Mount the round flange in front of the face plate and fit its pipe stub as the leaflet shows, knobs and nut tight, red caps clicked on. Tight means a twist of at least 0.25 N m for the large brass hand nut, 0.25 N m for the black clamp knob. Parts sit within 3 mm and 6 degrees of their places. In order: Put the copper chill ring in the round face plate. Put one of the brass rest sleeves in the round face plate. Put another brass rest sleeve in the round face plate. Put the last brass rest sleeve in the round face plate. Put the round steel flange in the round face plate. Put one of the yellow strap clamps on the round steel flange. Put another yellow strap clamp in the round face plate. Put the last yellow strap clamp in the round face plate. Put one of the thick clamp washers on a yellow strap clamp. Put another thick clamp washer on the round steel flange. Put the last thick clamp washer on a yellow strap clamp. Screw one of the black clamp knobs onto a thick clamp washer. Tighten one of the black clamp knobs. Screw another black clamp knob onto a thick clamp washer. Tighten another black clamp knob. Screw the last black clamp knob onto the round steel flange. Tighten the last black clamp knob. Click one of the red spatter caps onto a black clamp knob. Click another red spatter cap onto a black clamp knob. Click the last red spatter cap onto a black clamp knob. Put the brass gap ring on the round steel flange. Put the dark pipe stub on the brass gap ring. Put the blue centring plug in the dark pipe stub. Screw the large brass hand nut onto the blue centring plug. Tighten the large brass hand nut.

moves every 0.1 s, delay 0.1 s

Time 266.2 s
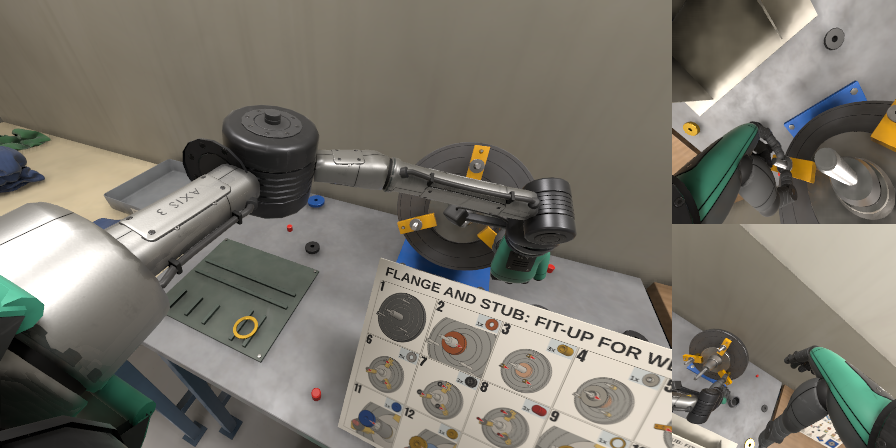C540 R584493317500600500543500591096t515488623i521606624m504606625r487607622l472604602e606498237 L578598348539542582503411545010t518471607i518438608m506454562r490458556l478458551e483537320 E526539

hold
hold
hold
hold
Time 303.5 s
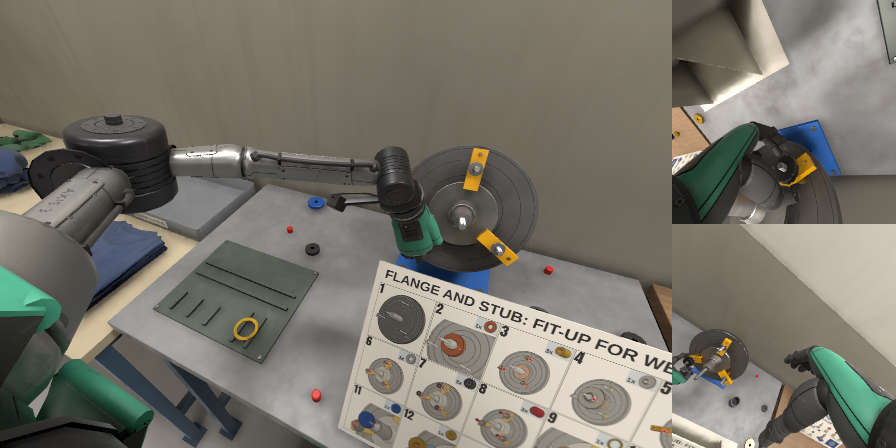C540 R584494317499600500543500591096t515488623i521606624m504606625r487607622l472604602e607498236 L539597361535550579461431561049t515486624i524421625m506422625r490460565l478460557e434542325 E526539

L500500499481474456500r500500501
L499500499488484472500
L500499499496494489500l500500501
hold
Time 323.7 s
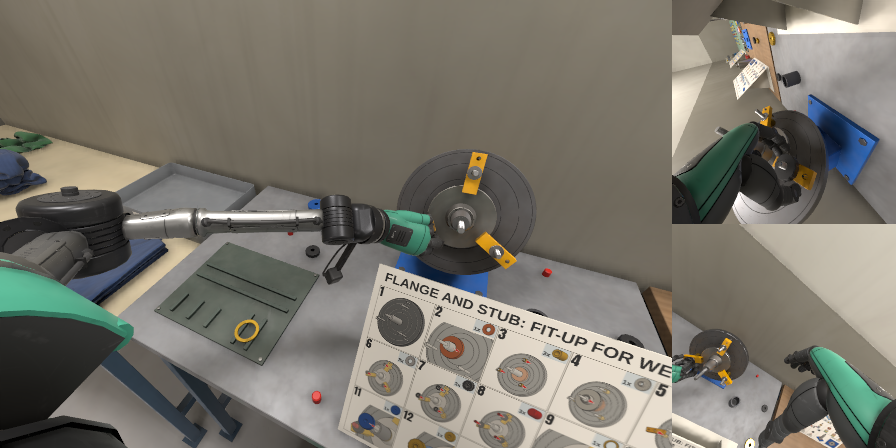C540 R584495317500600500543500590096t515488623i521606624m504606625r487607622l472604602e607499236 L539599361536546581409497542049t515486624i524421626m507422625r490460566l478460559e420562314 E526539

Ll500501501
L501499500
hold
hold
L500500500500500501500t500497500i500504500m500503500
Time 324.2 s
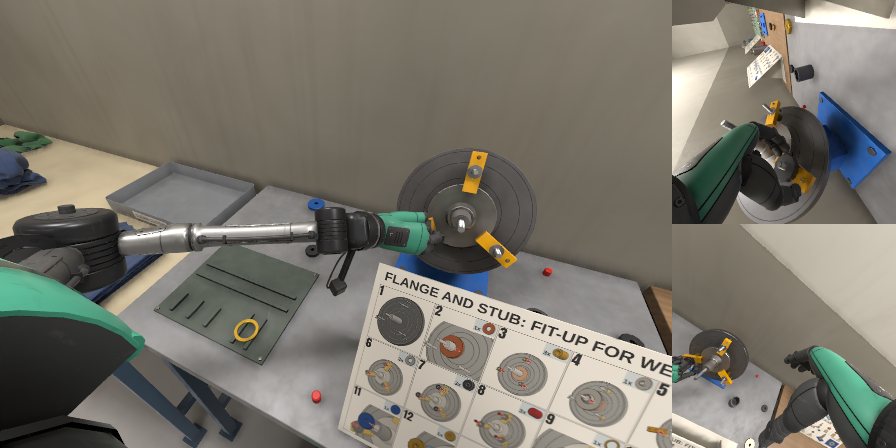C540 R584495317500600500543500591096t515488623i521606624m504606625r487607622l472604602e607499236 L539599361537545581409501541049t515486624i524421626m507422625r490460566l478461560e419563313 E526539

L500499500501501502500t500491500i500509500m500508500
L500499500503504507500t500488500i500511500m500511500
L500500500506508514500t500496499i500503499m500502499r500500499
L499500501511514524500t500491498i499504498m499504498r500500498l501499498e513463518
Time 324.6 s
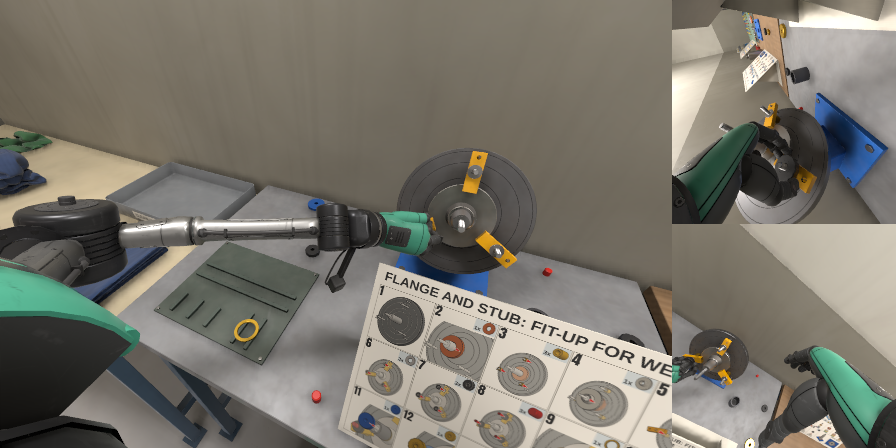C540 R584495317500600500543500590096t515488623i521606624m504606625r487607622l472604602e607499236 L539598361537545581412490546035t516479625i524430626m507428626r490460566l478461560e420557316 E526539

L499500501515519533500t500481495i499508498m499508497r500500497e520461519
L500499501517522539500t501477494i499511498m500511497r500500497l501500497
L500499500518523541500r500500497l501500497
L500499500518524543500t500477493i499512497m500513496r500500497
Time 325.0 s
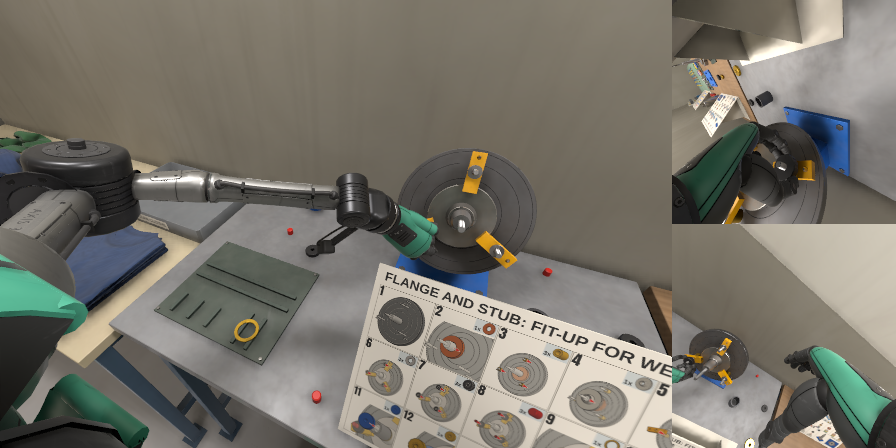C540 R584495317500600500543500590096t515488623i521606624m504606625r487607622l472604602e607499236 L539598362537544582446439558032t516476624i524431625m506428625r490460562l479461556e430542324 E526539

L501499500518524543500t500477493m500514496r500500497l500500498
L501499500519524543500r500500497l500500498
L501500499519524543500
L501500499519524543500t500476493r500499498l500499498
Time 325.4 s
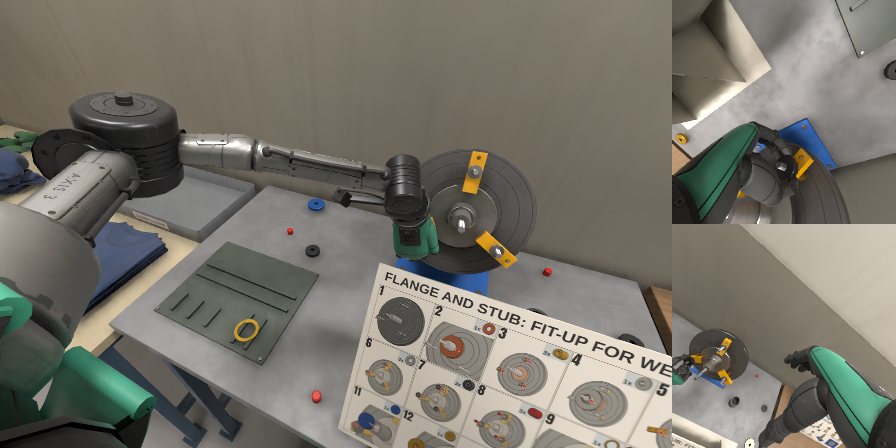C540 R584495317500600500543500590096t515488623i521606624m504606625r487607622l472604602e607499236 L539598362538545581513411543031t516477624i524432625m506429625r491460559l479460554e448533327 E526539

L501500499519524543500
L502500499519523543500
L502500499518522541500m500512496r499499498l500499498e548487491
L501501499513515529500
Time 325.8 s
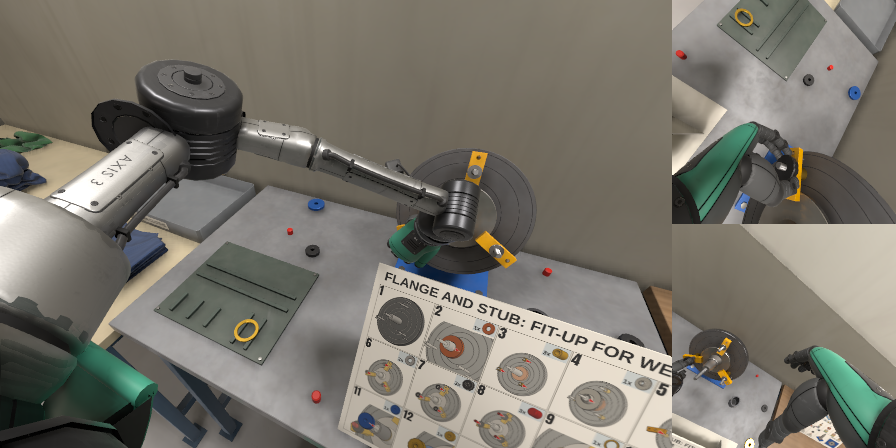C540 R584495317500600500543500590096t515488623i521606624m504606625r487607622l472604602e607499236 L539598362537546581572431505031t517477624i524432625m506430625r490459557l479459552e467526325 E526539

L501501499506507513500
Lr500498499
hold
L500501499t497479494i498509498m500510496
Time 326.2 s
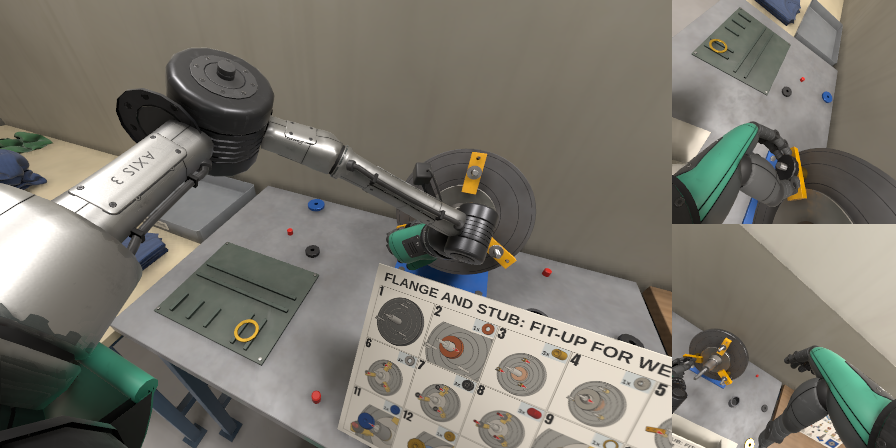C540 R584495317500600500543500591096t515488623i521606624m504606625r487607622l472604602e607499236 L540598362537545581580439497031t518477624i524432625m506430625r490457556l478459551e471526324 E526539

Lt499491498i499504499m500504498r500501500
L500501499499499499500t500501500i500499500m500499500
L500501499497496494500m500499500
L500501499494493488500t500501500i500499500m500498500
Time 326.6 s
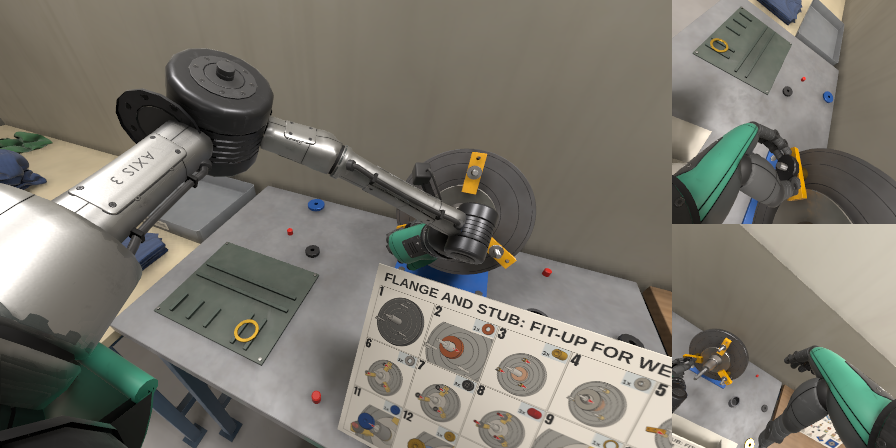C540 R584495317500600500543500590096t515488623i521606624m504606625r487607622l472604602e607499236 L539598362537546581578437500035t518479624i524430625m506428625r490458556l478459551e469526324 E526539

L500501499489487475500t500501500i500498500m500498500
L499501500484480463500t500504500i500495500m500496500r500500501l500500501
L499500501481476456500t498507500i500492500m500494500r500501504l500501503
L499500500480475454500t498505500r500501503l501503504
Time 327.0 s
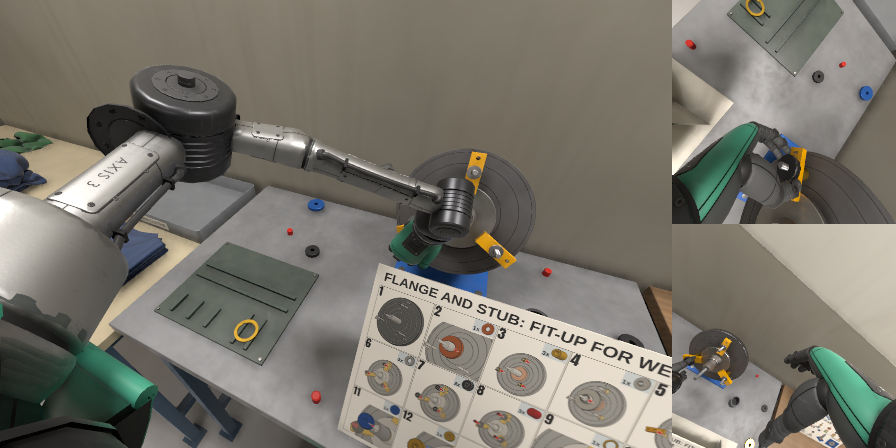C540 R584495317499600500543500591096t515488623i521606624m504606625r487607622l472604602e607499236 L539598362537545581537413531044t518483624i524425625m506424625r490459557l478459552e455531327 E526539

L499500500480475453500t498502500r500501506l501502505e449520499
L499500500481475453500t498500500
L500500500481475453500
L500499500480476453500i499500500r500500502l500500502
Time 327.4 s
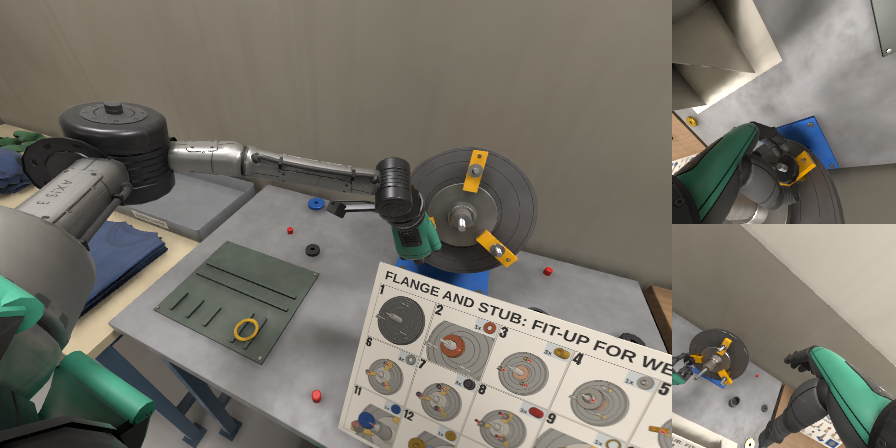C540 R584495317500600500543500591096t515488623i521606624m504606625r487607622l472604602e607498236 L539598361537543583463425555050t515486624i524421625m506421625r490460563l479461557e435540325 E526539

L499500499481478455500r500500502
L499500499483480458500r500500502l500500502
L500500499487484467500r500500502
L500500499493492482500
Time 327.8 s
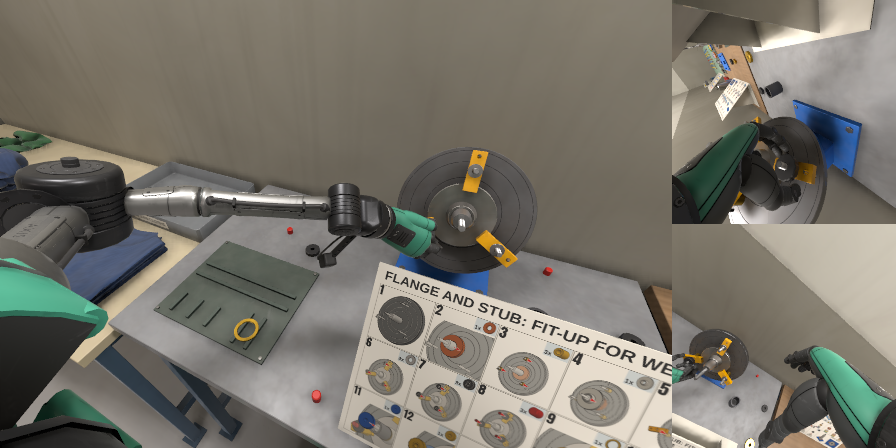C540 R584495317500600500543500591096t515488623i521606624m504606625r487607622l472604602e607498236 L539598361537542583417475550050t515486624i523421625m506421625r490460566l479461559e422554318 E526539

hold
hold
L500501500501500500500
hold
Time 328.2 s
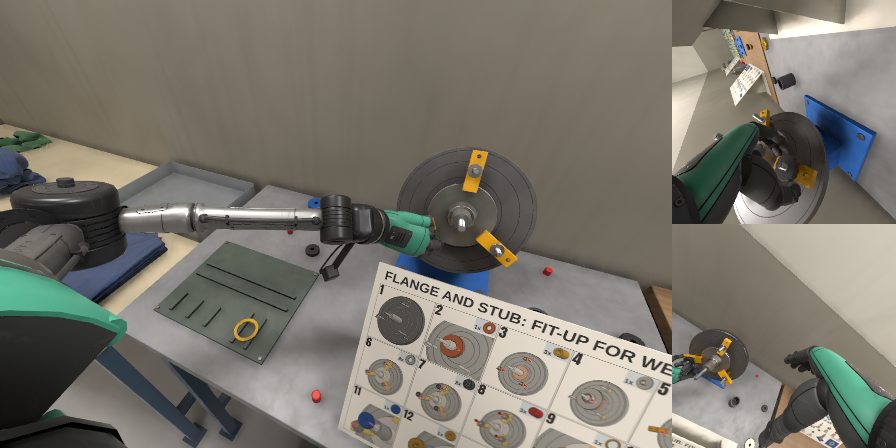C540 R584495317500600500543500590096t515488623i521606624m504606625r487607622l472604602e607498236 L539598361538542583415480549050t515486624i523421625m506421625r490460566l479461559e420556317 E526539

hold
Lt500495500i500505500m500505500
Lt500489500i500510500m500511500
Lt500488500i500512500m500512500
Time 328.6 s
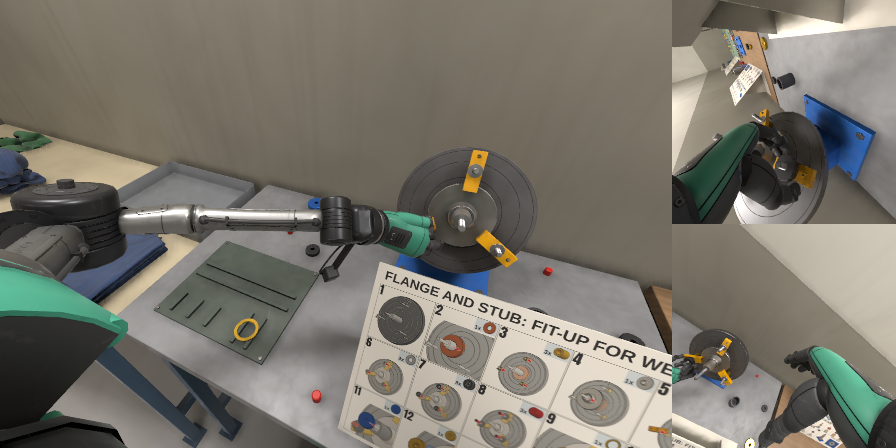C540 R584495317500600500543500591096t515488623i521606624m504606625r487607622l472604602e607498236 L539598361538541583415480549044t515483624i523425625m506424625r490460566l479461559e420556317 E526539

Lt500496500i500504500m500501500
Lt501490498i500502499m500504498r500500499l500500499
Lt502476492i499508497m499511495r500500497l501500498
Lt503471490i498513496m499515494l501499497
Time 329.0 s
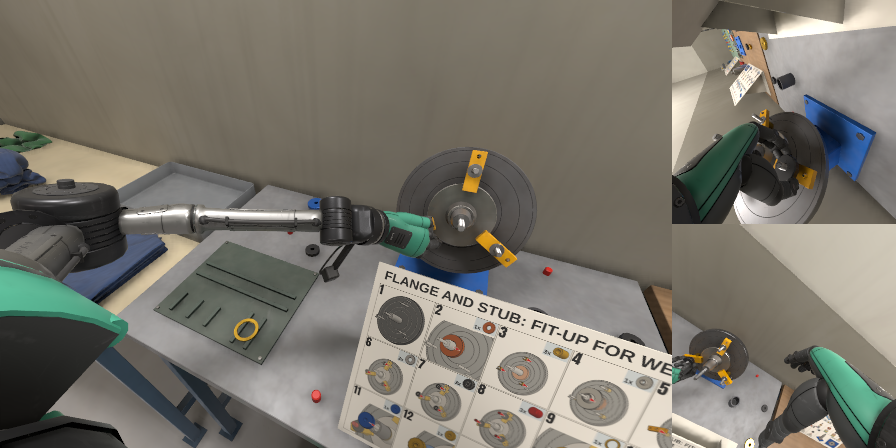C540 R584495317500600500543500591096t515488623i521606624m504606625r487607622l472604602e607498236 L539598361538541583415480549034t515477624i524430625m506428626r490460566l478461559e420556317 E526539

Lt501479494i499510498m500512496r500500497
Lt501477493i499513497m500515495r500500497l501500498
Lr500500497l500500498
Li498512497r500500497l500500498
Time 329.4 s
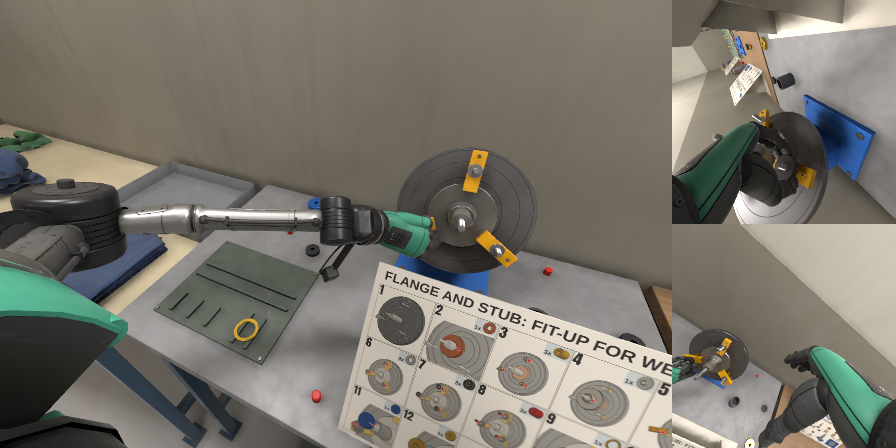C540 R584495317500600500543500591096t515488623i521606624m504606625r487607622l472604602e607498236 L539598361538541583415480549031t516476624i524431625m506428625r490460561l479461555e420556317 E526539

hold
Lr500499497l500499498
hold
hold
L501498499r499499498l500499498
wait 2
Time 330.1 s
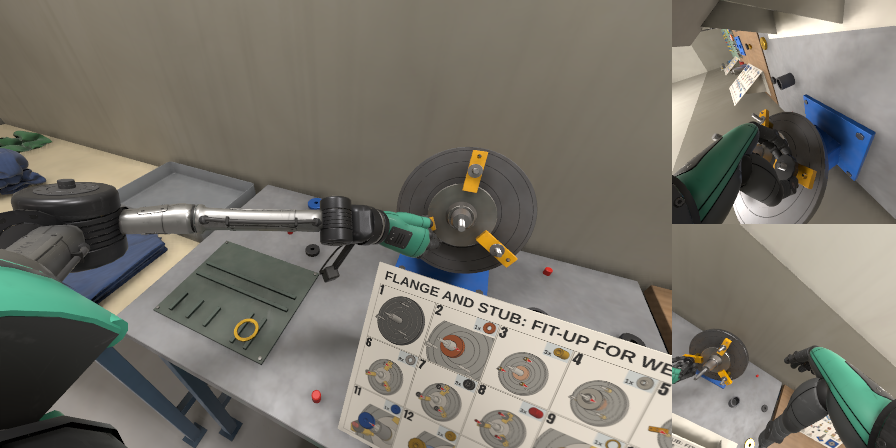C540 R584495317500600500543500591096t515488623i521606624m504606625r487607622l472604602e607498236 L539598361538541583415480549031t516476624i524431625m506429625r490458556l478459551e421556317 E526539

L500498499507508515500r500498499
L500498500515516531500
L500498500518520540500t499474492i498512497
L500499500518520540500t496470490i498514496m501515495
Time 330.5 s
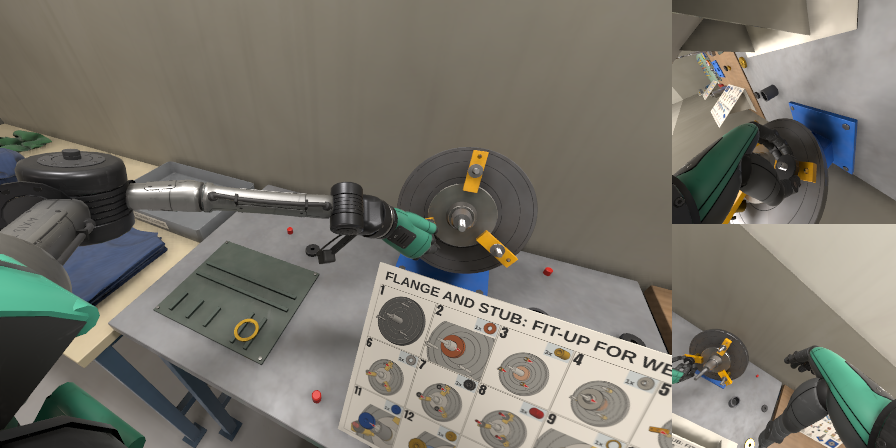C540 R584495317500600500543500590096t515488623i521606624m504606625r487607622l472604602e607498236 L539598361538541583438445555031t520476624i523431625m505430625r490457556l478459551e428544322 E526539

L499499500512514528500t495467487i498516495m501517494
Lt494465487i499517495
L498500500500501504500
Lt493466487
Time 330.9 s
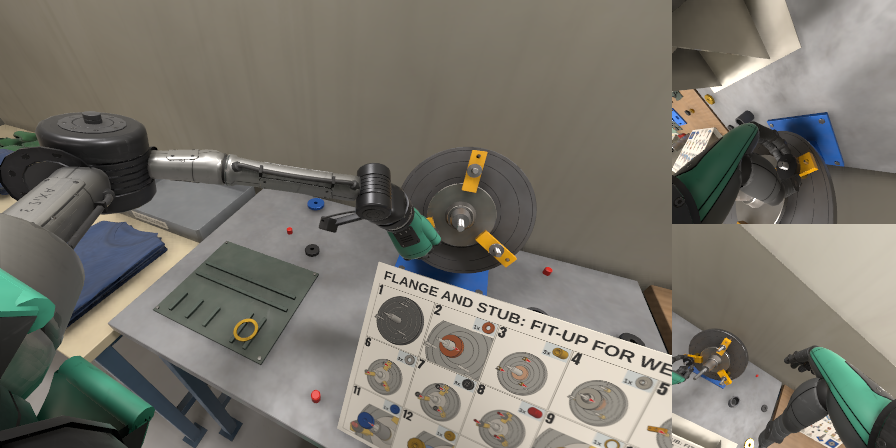C540 R584495317499600500543500590096t515488623i521606624m504606625r487607622l472604602e607498236 L539597361538541583460426555031t521476624i524431625m506430625r490457556l478459551e433539325 E526539

hold
L499501499501501503500
L499500499508509517500t492466486m500518493
L500500500515517533500
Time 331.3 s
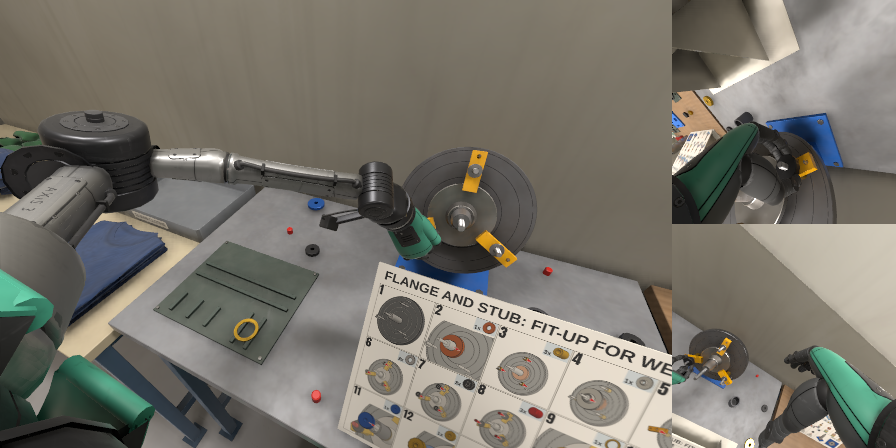C540 R584495317500600500543500590096t515488623i521606624m504606625r487607622l472604602e607498236 L539598361538542583470421554029t520475624i524432625m506430625r490457556l478459551e436537325 E526539

L501498500513514528500
L503498499506507513500t491467486i498512496
Lt489468487m501519492
hold
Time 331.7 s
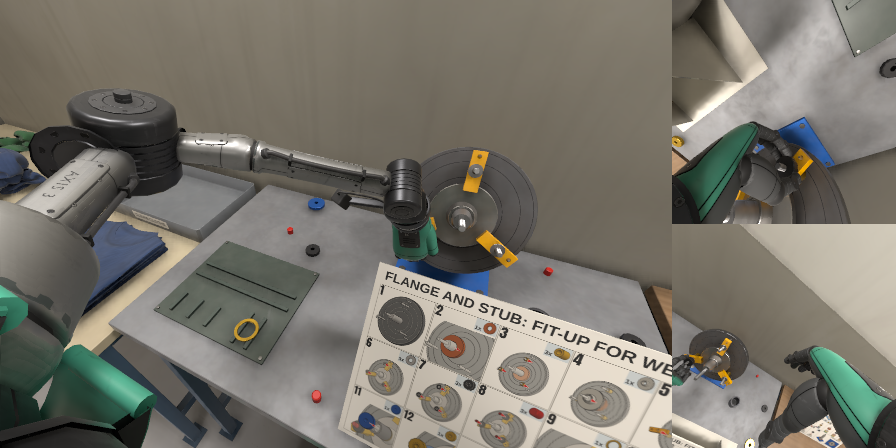C540 R584495317500600500543500590096t515488623i521606624m504606625r487607622l472604602e607498236 L539598362538542582497411546027t522474624i524434624m505430625r490457556l478459551e443534327 E526539

Lt492474490i498510497m501515494
L502499498501500500500t495490497i499504499m501506498
Lt500501500i500499500m500499500
L502499499499499498500i500499500m500499500
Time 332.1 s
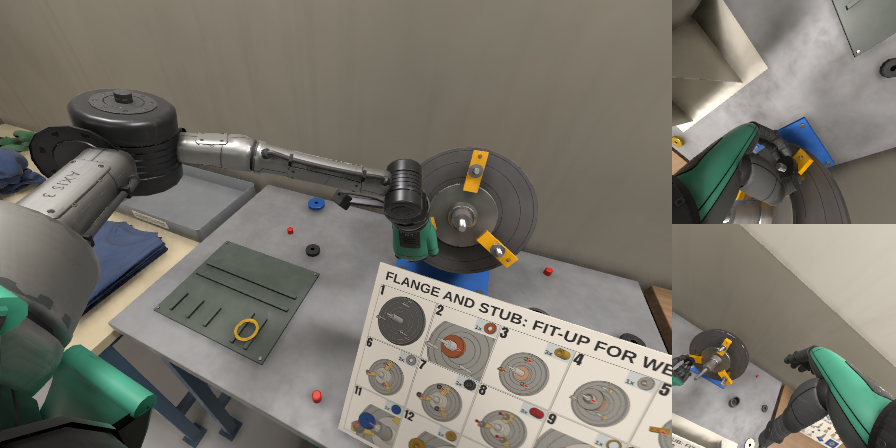C540 R584495317500600500543500591096t515488623i521606624m504606625r487607622l472604602e607498236 L539598361538542583496411546029t523475624i524433625m505429625r490457556l478459551e443534326 E526539

L502499499498498495500t499501500i500499500m500498500
L502499499496495491500t498501500i500498500m500498500
L501499499494493487500t498505500i500495500m500495500r500501501l500500501
L500500499492491481500t494510500i499490500m501493500r500502504l500501503
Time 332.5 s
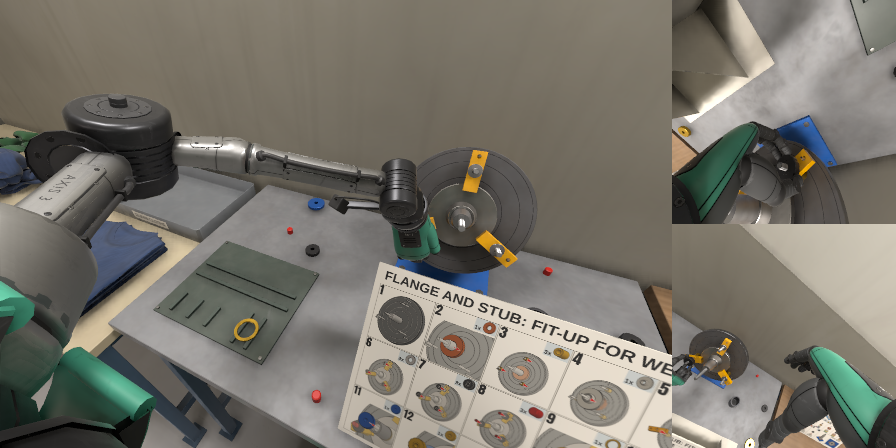C540 R584495317500600500543500591096t515488623i521606624m504606625r487607622l472604602e607498236 L539597361538542583483415551036t522478624i524429625m505426626r490457556l478458551e440536326 E526539

L500500499490489477500t493509500i499491500m501495500l501503504e478509495
L500500500489488476500t495504500i500495500r500501506l501502505
L500499500490488477500m501500500l500501503
L499501499493492485500i500501501r500500502l500500502
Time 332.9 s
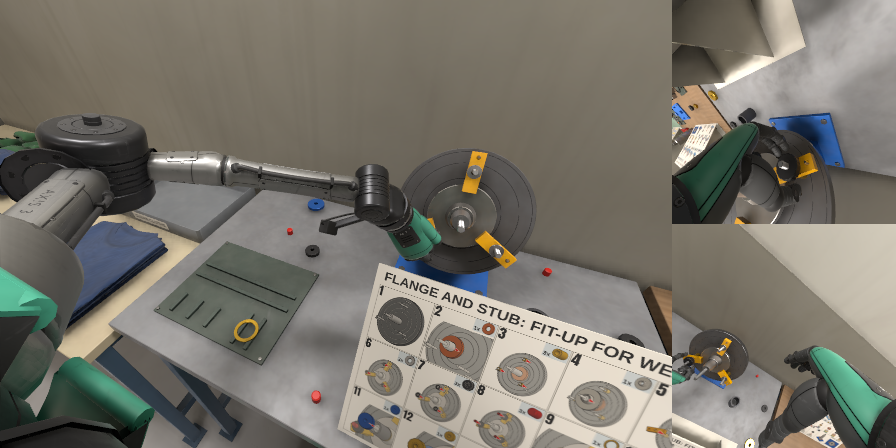C540 R584495317500600500543500591096t515488623i521606624m504606625r487607622l472604602e607499236 L539598361537542583449435556050t516486624i524421625m506421626r490459562l479461556e431541324 E526539

Lr500500502l500500502
L500500500500500498500r500500502
Lr500500502l501500502
Lr500500502
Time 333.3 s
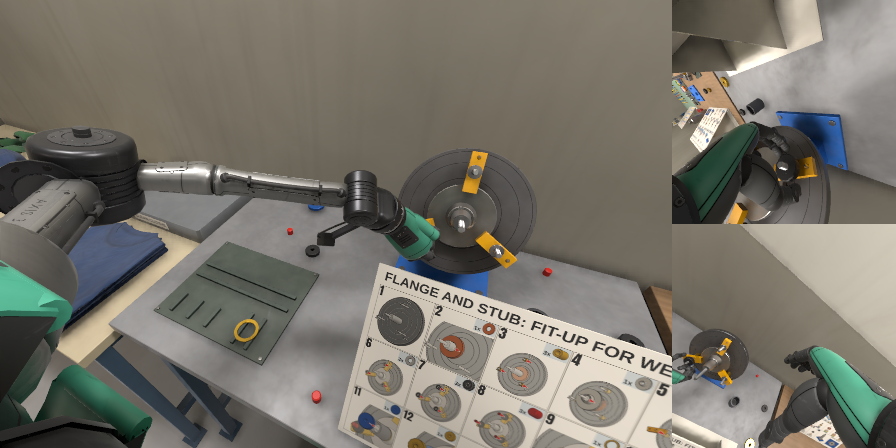C540 R584495317500600500543500590096t515488623i521606624m504606625r487607622l472604602e607499236 L539598361538541583443440556050t516486624i524422626m506421626r490459565l479461559e429543323 E526539

Lt499498501i500503500m500503500r500501502
Lt499492501i500509500m500508500
Lt500488500i500513499m500512499
Lt500488500i500507500m500511500
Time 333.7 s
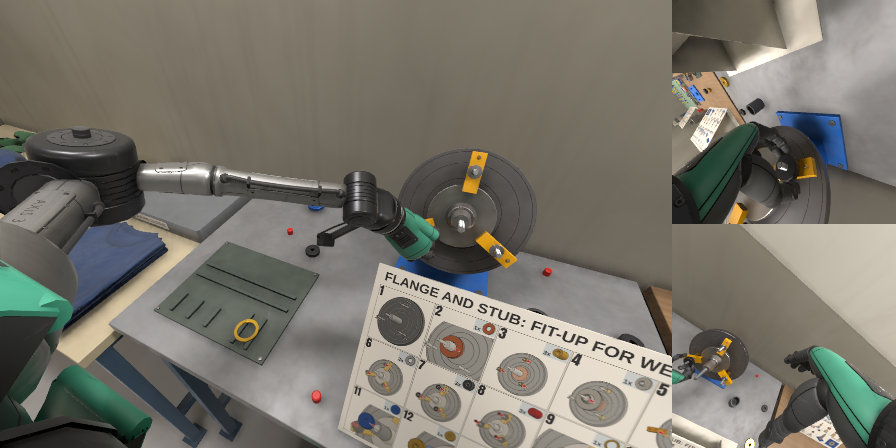C540 R584495317500600500543500591096t515488623i521606624m504606625r487607622l472604602e607499236 L539598361538541583443439556035t515479625i524430626m506428626r490460566l479461559e429542323 E526539

Lt500499500i500502500m500501500
Lt501487497i499507498m500505498r500500498l500500499
Lt502473491i498514495m499512494r500500497l500500498
Lt503463486i497519494m499518493r500500497l501500497
Lr500500497
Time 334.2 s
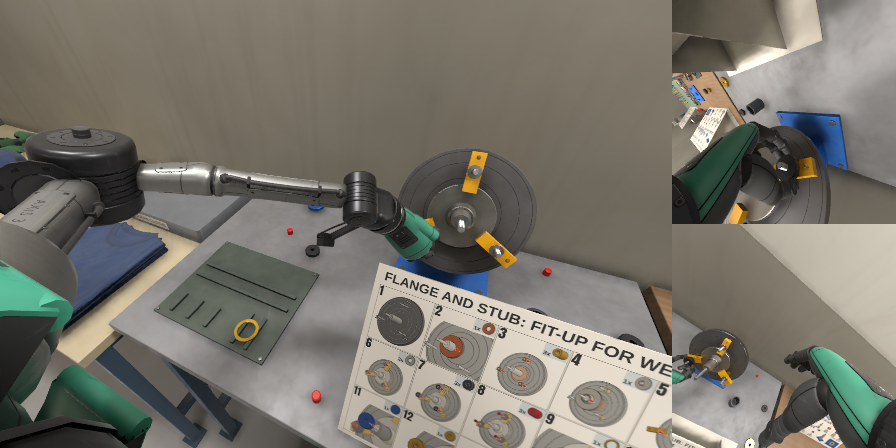C540 R584495317500600500543500591096t515488623i521606624m504606625r487607622l472604602e607499236 L539598361538541583443439556032t516477625i524431625m506429625r490460565l479461558e429543323 E526539

Lt502470490i498516496m500516495r500500497l501499497
Lt501475492i498514496m500514495r500500497
Lr500500497l500500498
Lr500500497l500500498
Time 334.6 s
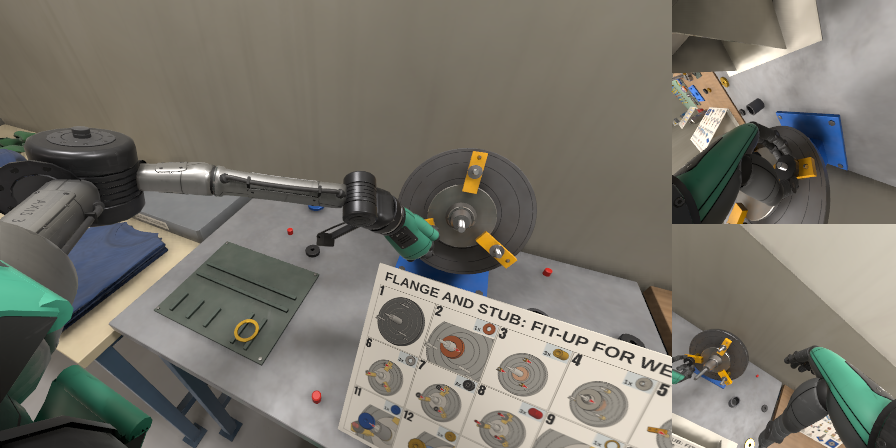C540 R584495317500600500543500591096t515488623i521606624m504606625r487607622l472604602e607499236 L539598361538541583443439556031t516477624i524432625m506429625r490460561l479460554e429542323 E526539

L500499500501501502500
L501499500505506512500
L501499500511512524500r499499498l500499499
L500499500514516530500t499470490i498516496m500515495
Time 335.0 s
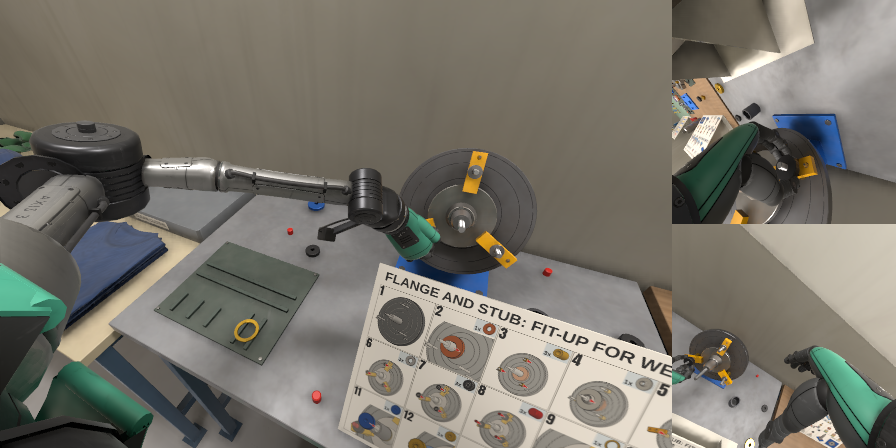C540 R584495317500600500543500591096t515488623i521606624m504606625r487607622l472604602e607499236 L540598361538541583459427555031t520477624i524431625m505431625r490460558l479460552e434539325 E526539

L499500500514515531500t497467488i498518495m501516494r500499499l500499499
L499500500509510521500t494464486i498521494m501516494r500498499l500499499
L498499501504504510500t491464486
Lt490465486
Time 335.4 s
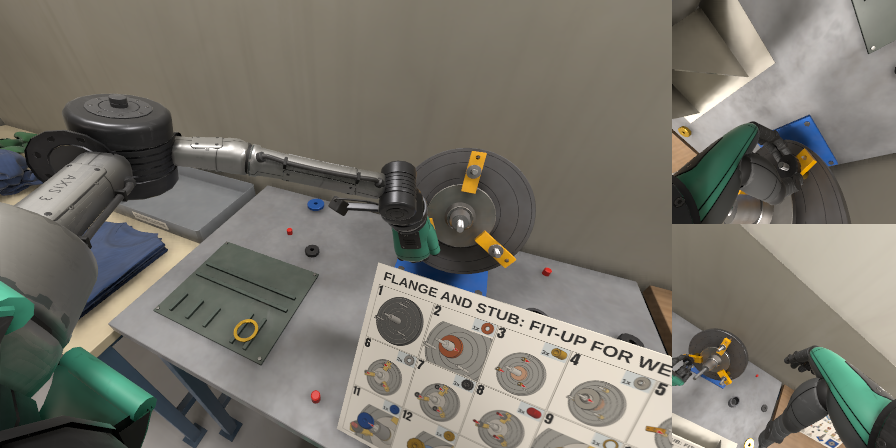C540 R584495317500600500543500590096t515488623i521606624m504606625r487607622l472604602e607499236 L539598361538542582491413548029t524476624i524432626m505432625r490458556l478459551e442535326 E526539

Lt489465486i498520493r500499499
Lt493471490i498516495m501513495
L499499500500500500500t495489498i499506499m501505499
L499499500500499499500t500501500i500499500m500499500r500501500
L499500500499499497500t500501500i500499500
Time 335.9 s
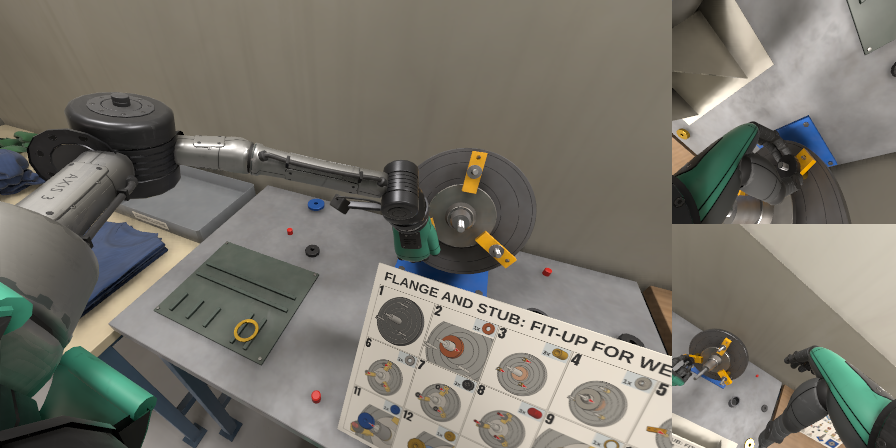C540 R584495317499600500543500591096t515488623i521606624m504606625r487607622l472604602e607499236 L539598361538542582490413549030t524476624i523431626m505431625r490457556l478459551e442535326 E526539

L499500501498498496500t500501500i500499500m500499500
L499500500496495492500t499502500i500498500m500499500
L500500500494493487500t499505500i500494500m500496500r500500501l500500501
L500500500492491481500t495508500i500491499m501490499r500502503l500501504
